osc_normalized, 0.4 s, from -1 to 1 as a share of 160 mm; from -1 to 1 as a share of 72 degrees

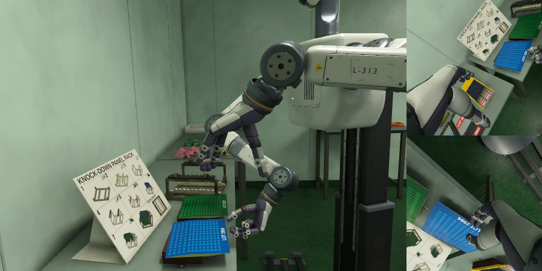R 383 -3 899, 93 -26 -24, -23 7 -97, 21, tips 15 29 124, 24 67 125, 6 64 125, -10 40 66, -22 39 59. L 477 295 1174, 0 -1 -100, -64 77 0, 96, tips 15 12 123, 21 -106 124, 4 -106 125, -13 -107 122, -28 -104 102. Base. Camera 678 834 1336, -24 -96 -16, -97 25 -5

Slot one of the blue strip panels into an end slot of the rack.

[0.010, -0.003, -0.126, -0.006, -0.018, 0.001, 0.71, 0.000, 0.010, 0.000, 0.000, -0.016, -0.001, 0.000, 0.000, 0.000, 0.000, 0.000, 0.000, 0.000, 0.000, 0.000, 0.000, 0.000, 0.000, 0.000, 0.000, 0.000, -1.00, 0.000, 0.000, 0.000, 0.000, 0.000, 0.000, 0.000, 0.000, 0.000, 0.000, 0.000, 0.000, 0.000, 0.000, 0.000, 0.000, 0.000, 0.000]
